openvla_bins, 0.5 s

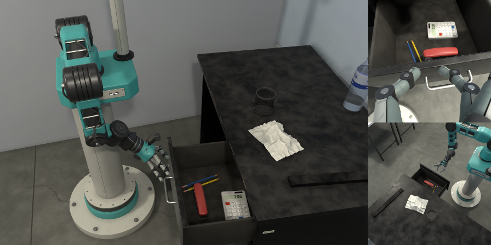R -66 144 1286, 77 47 44, 5 64 -76, 26, tips 0 -21 122, 19 86 109, 0 19 123, -19 86 109. Camera 1668, 0 -75 -67

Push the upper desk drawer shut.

117 176 157 132 153 125 62 128 128 128 128 128 128 128 128 128 128 128 128
